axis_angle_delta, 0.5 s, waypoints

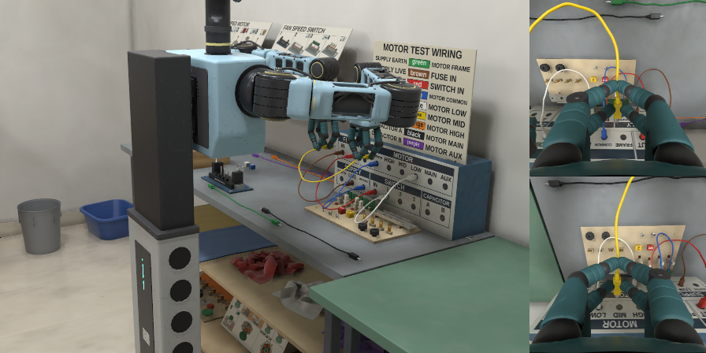R 458 -80 1016, 0 0 -100, 0 100 0, 0, tips 18 -4 130, 19 5 130, -19 10 131, -19 -12 131. L 427 71 1018, 0 0 -100, -1 100 0, 0, tips 18 4 131, 19 -6 132, -19 -10 130, -19 11 130. Base. Camera -654 -1401 1437, 50 82 -27, 86 -51 1

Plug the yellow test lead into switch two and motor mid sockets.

right position: 6.3 0.6 -11.7; rotation: -0.99 -0.12 0.12 7.5; thumb: 0.0 2.3 -1.5; index: 0.0 -3.4 -2.6; middle: 0.0 -3.7 -2.7; ring: 0.0 3.8 -2.7
left position: 0.2 0.2 0.0; rotation: 0.05 0.07 -1.00 0.5; gripper: 0.0; thumb: 0.0 -2.8 -2.0; index: 0.0 3.9 -3.1; middle: 0.0 3.5 -2.5; ring: 0.0 -3.6 -2.5
base: 0.0 0.0 0.0
